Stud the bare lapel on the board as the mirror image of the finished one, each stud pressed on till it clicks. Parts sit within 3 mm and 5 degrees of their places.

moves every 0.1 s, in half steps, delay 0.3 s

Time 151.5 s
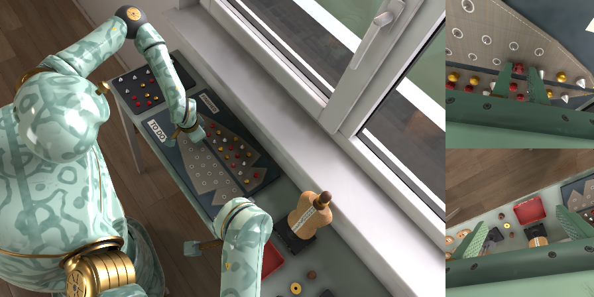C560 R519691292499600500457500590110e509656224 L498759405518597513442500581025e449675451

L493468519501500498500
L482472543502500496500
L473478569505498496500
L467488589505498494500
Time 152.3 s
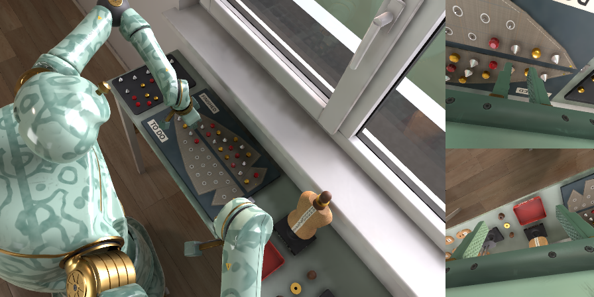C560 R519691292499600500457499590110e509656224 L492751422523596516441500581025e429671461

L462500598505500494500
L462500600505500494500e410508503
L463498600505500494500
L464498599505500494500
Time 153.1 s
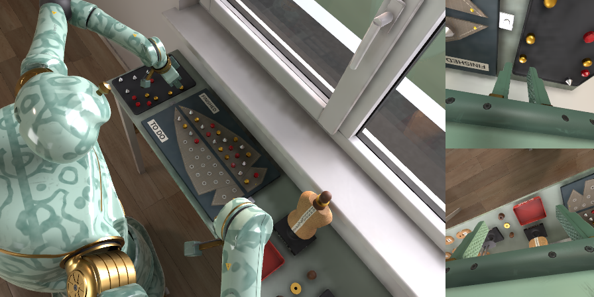C560 R519691292499600500457499590110e509656224 L477751466533592523442501581025e389677464

L474514593505500494500
L482514569505500496500
L488510544504500497500
L496504521
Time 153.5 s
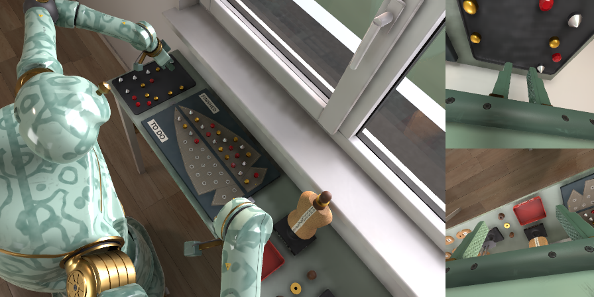C560 R519691292499600500457499590110e509656224 L471753487537589527441500581025e382679462

hold
L500498500
hold
L500502500
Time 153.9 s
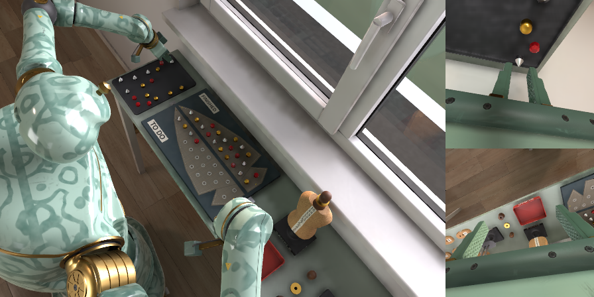C560 R519691292499600500457499590110e509656224 L469755496539588528442500581025e382680462

L507516504
L513528509
L517532511
L513528509
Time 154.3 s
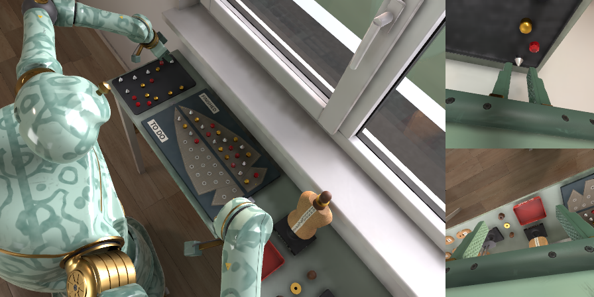C560 R519691292499600500457500590110e509656224 L469756496539588528441500581025e383680462

L508518506
L504510502
L500504500
hold
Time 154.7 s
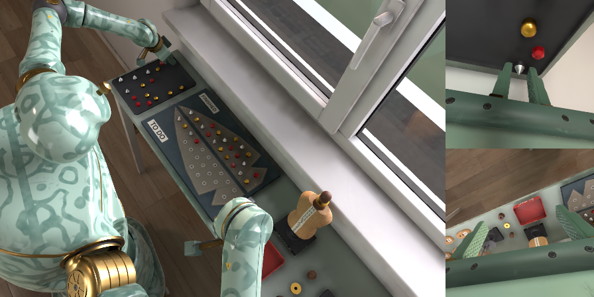C560 R519691292499600500457500590110e509656224 L472762498539588528441500581025e388680463

hold
L500498500500500500475
hold
hold
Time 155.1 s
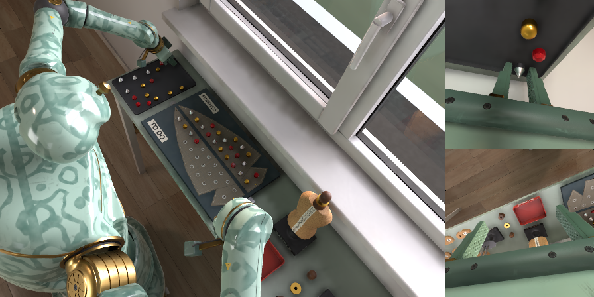C560 R519691292499600500457500590110e509656224 L473763499539588528441500581025e390681464

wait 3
L494486495
L488472489
L484460478
L485452463
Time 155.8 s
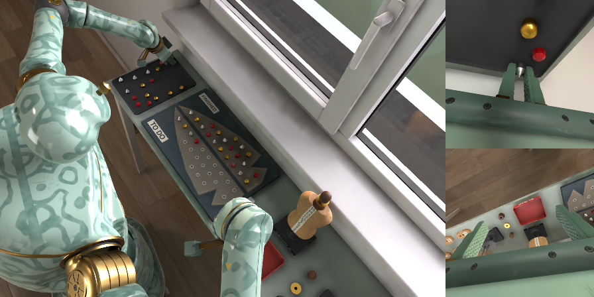C560 R519691292499600500457500590110e509656224 L473763498539588528441500581014e389680464

L499456441
L515466420
L529482407500500500500
L536494401
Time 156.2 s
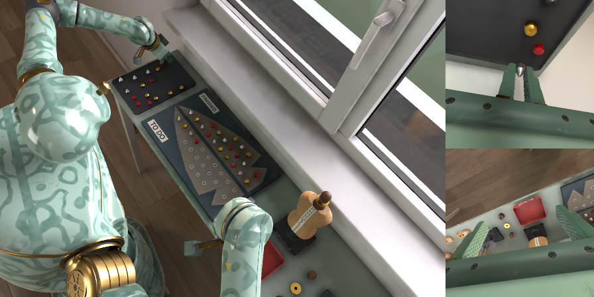C560 R519691292499600500457500590110e509656224 L470755494539587529441500581014e382680462

L541500400e547490513
L541500400501500498500
L541498400
L540498397
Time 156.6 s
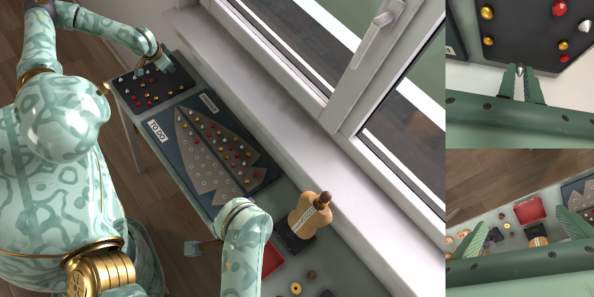C560 R519691292499600500457500590110e509656224 L475750474539588529441500581014e384679462

L539498399e590494504
L539498399e600492498
L541498400e607494490
L541500400e611498481
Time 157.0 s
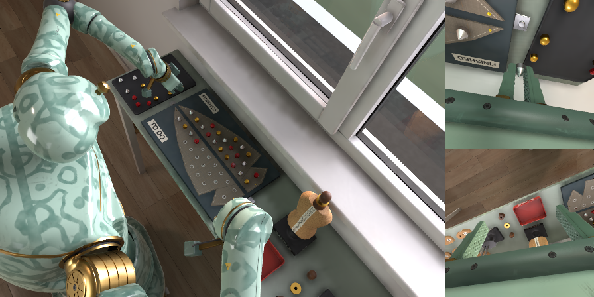C560 R519691292499600500457500590110e509655224 L484750449539587529441499581014e404678465

L540500397499500497500e611498472
L539500399e613498462
L539502399
L538508400
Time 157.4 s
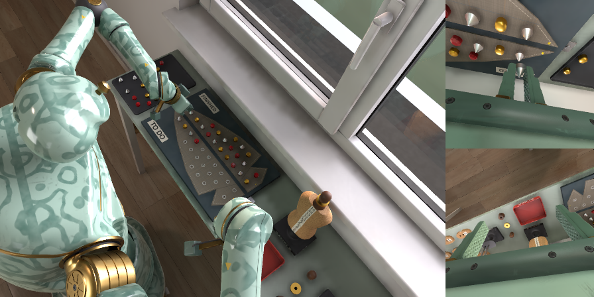C560 R519691292499600500457500590110e509655224 L493751427539588529441499581014e429677461

L535512412
L525514430
L516514456498502499500
L507510481
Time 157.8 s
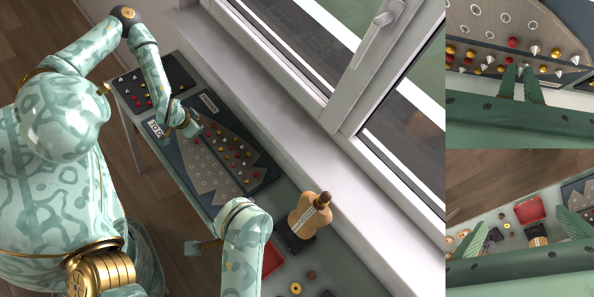C560 R519691292499600500457500590110e509656224 L500752408539587529441500581014e447677452

L500504496
L498500499
hold
L500500500
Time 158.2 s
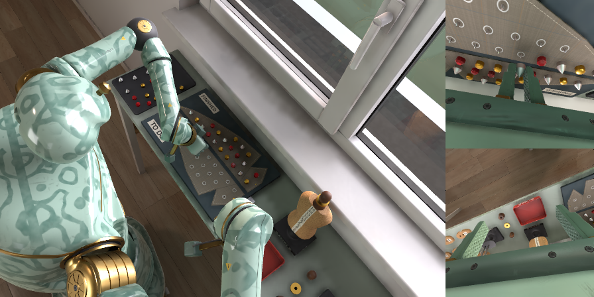C560 R519691292499600500457500590110e509656224 L504755398539588528441500581014e457680445

L500502500
L498510499
L496520498
L496520498
L500516500
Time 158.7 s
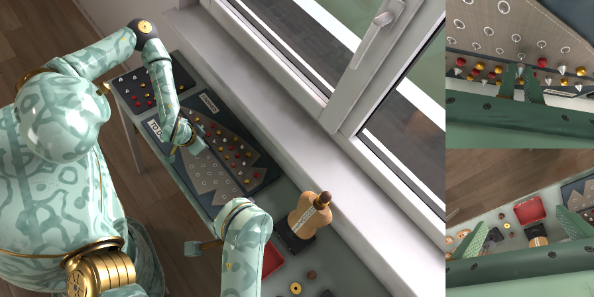C560 R519691292499600500457500590110e509656224 L504755397539588528441500581014e457681445

L499516502
L501518503
L501522503
L503526504
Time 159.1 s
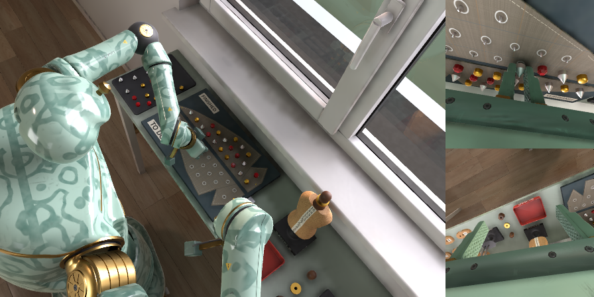C560 R519691292499600500457499590110e509656224 L504759397539588528441500581014e457684444

L502524505
L502522505
L501508503
L497496501
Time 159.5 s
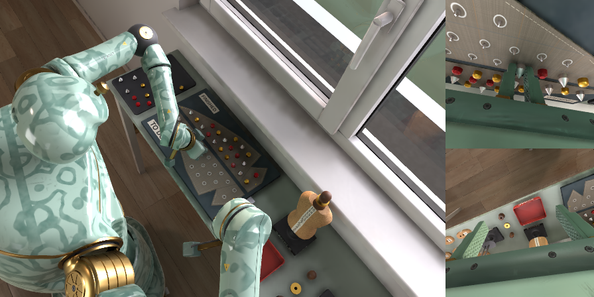C560 R519691292499600500457499590110e509656224 L504760397541587529441501581014e457685444

L497492501
hold
hold
hold
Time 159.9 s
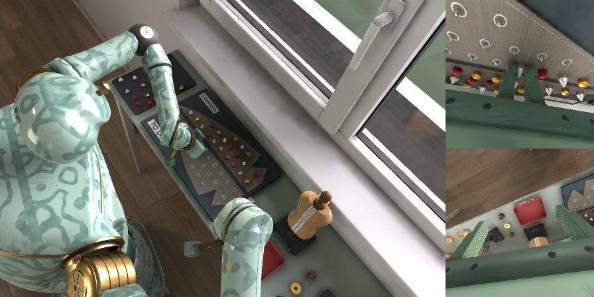C560 R520691292499600500457499590110e509656224 L504760397539588528441500581014e457684444

L498492499503500499510
L498492499503500499507
hold
hold
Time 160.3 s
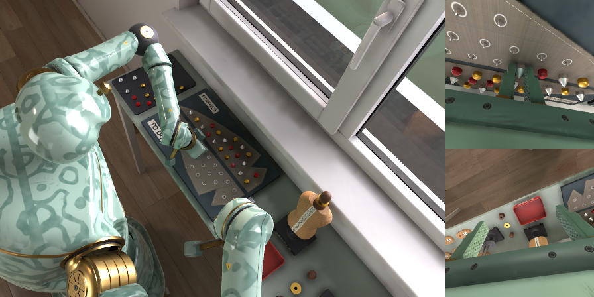C560 R520691292499600500457499590110e509656224 L504760397539588528441500581014e457684444

hold
hold
L499498502
L497490501
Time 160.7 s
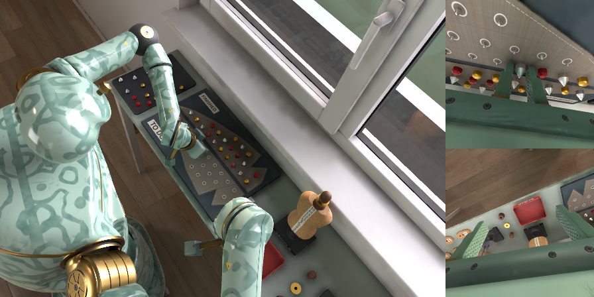C560 R519691292499600500457500590110e509656224 L504759397539587528441500581021e457684444

L497482501
L495472504499500502500
L488466514496500503500e483466516
L470470536494500508500e456466536
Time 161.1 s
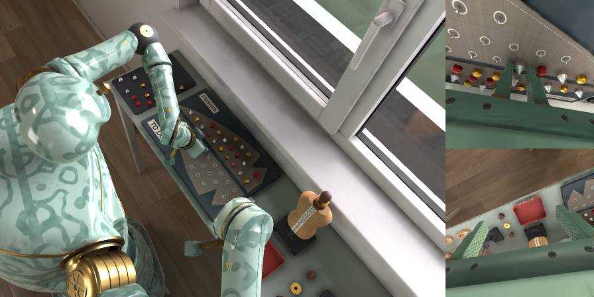C560 R519691292499600500457500590110e509656224 L503758397539587529441500581021e457682445

L452480556491500513500e427480554
L441490570489500517500
L435498577488500519500
L434502578488500519500
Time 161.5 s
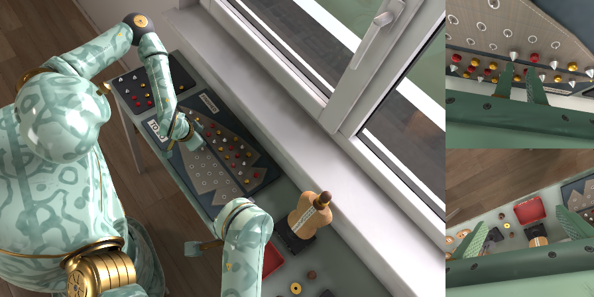C560 R519691292499600500457499590110e509656224 L499752403536590526442500581021e447676452

L434502578489500517500
L433502580488498519500
L433502580488498519500
L434506578488500519500
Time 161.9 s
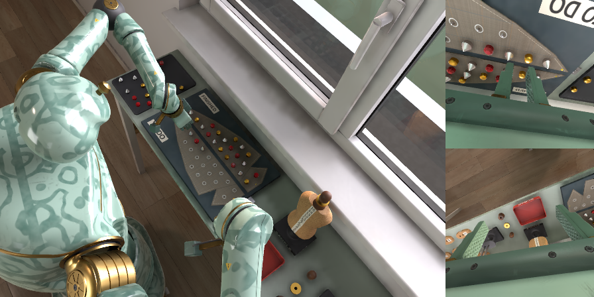C560 R519691292499600500457499590110e509656224 L486751420524596517442500581021e423676463

L433510576488500519500
L436512575488500519500
L441514571489500517500
L456514554492500511500
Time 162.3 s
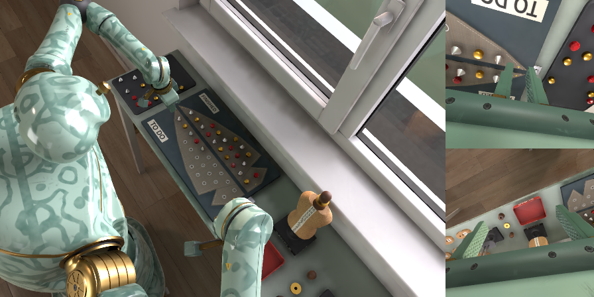C560 R519691292499600500457499590110e509656224 L471752437511599508441500581021e401677465

L472510533495500509500
L485506515
hold
hold
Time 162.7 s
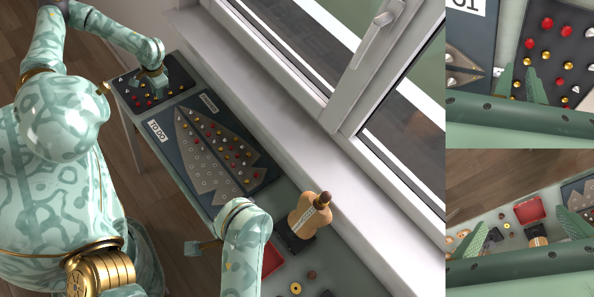C560 R519691292499600500457499590110e509656224 L461755450502600500441501581021e391679464

hold
hold
hold
L501498498
hold
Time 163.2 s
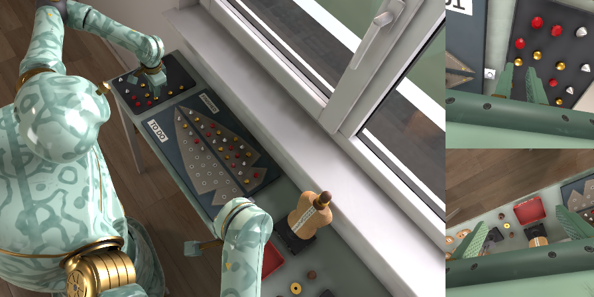C560 R519691292499600500457500590110e509656224 L460756452500600500441500581021e391679464

hold
hold
L499516497
L499532497
L498536499
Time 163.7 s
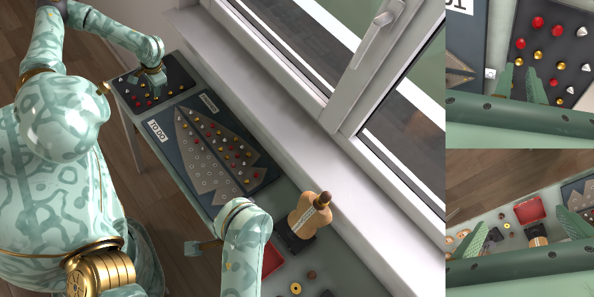C560 R519691292499600500457500590110e509656224 L460755451500600500441500581021e391679464

L498530499
L500518500
L500508500
L498504499
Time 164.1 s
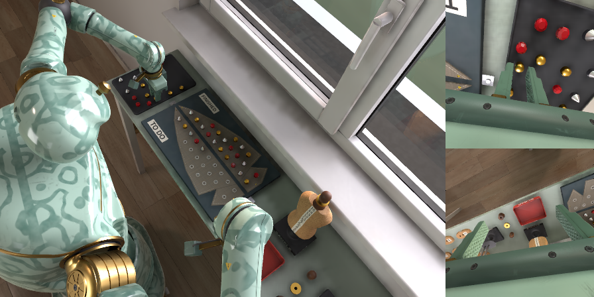C560 R519691292499600500457500590110e509656224 L460763451500600500441500581021e393680464

L498502499
hold
L498502499500500500479
hold
hold
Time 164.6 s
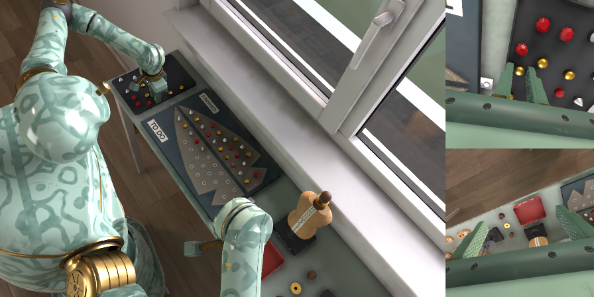C560 R519691292499600500457500590110e509656224 L460764451500600500441500581021e394681464

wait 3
L497490501
L498476499e496486500
L505458494
L513450484
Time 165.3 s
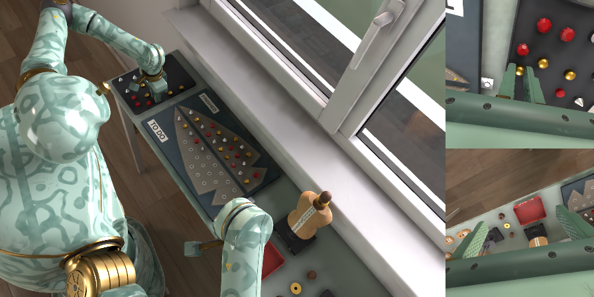C560 R519691292499600500457499590110e509656224 L460763451500600500441500581015e393680464

L531456462
L548468442
L560482428
L565492419
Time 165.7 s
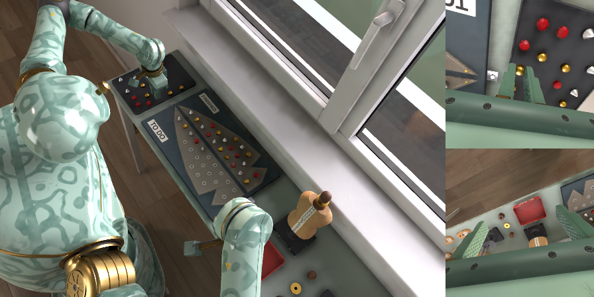C560 R519691292499600500457500590110e509656224 L462755449500600500441500581015e396677465

L567498415
L569500416
L568500418
L566500417
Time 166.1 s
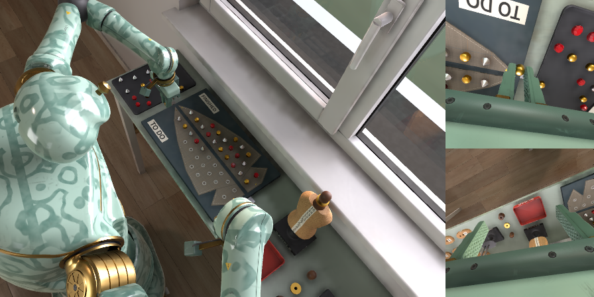C560 R519691292499600500457500590110e509656224 L473751435499600500441499581015e411675465

L566498417499500497500e599490457
L568498418
L568502418
L565508419
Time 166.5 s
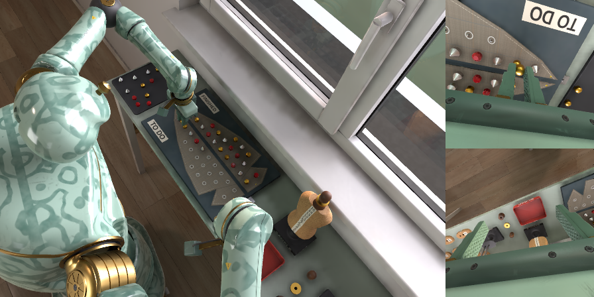C560 R519691292499600500457500590110e509656224 L488752416499600500441499581015e434674459

L558512429
L546514443
L527512465
L512510486
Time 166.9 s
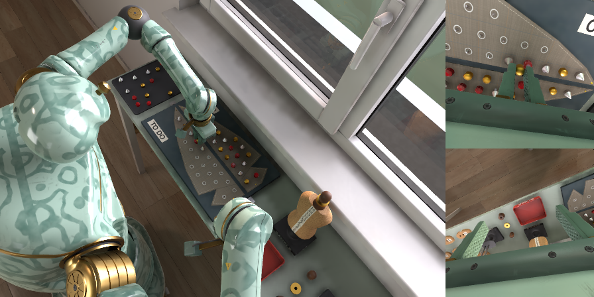C560 R519691292499600500457500590110e509655224 L504753396499600500441499581015e458674444

hold
hold
hold
hold
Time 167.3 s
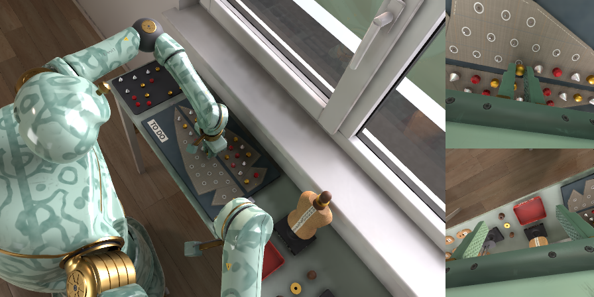C560 R519691292499600500457500590110e509656224 L509755389500600500441500581015e462676440

L500508500
L501518498
L501520498
L498516499
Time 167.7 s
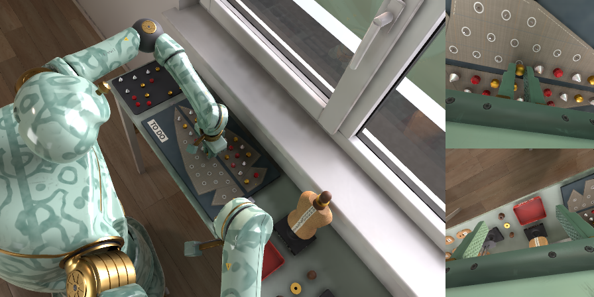C560 R519691292499600500457499590110e509656224 L509756390500600500441500581015e462676440

L498514499
L500514500
L500516500
L499520502
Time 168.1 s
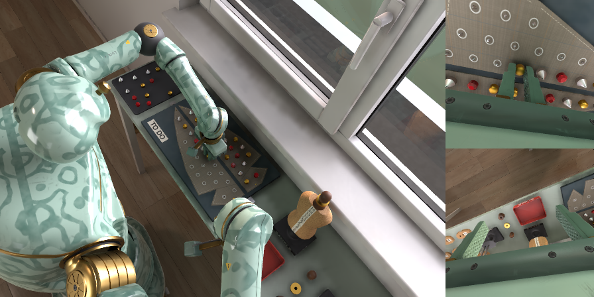C560 R519691292499600500457499590110e509656224 L509759389500600500441500581015e462679439

L499524502
L497524501
L497526501
L500528500
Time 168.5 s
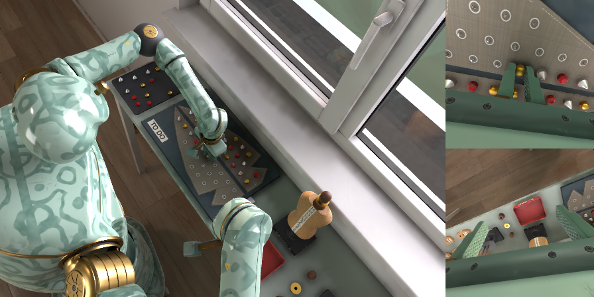C560 R519691292499600500457500590110e509656224 L509760389500600500441500581015e462679439

hold
L500526500
L500512500
L500496500
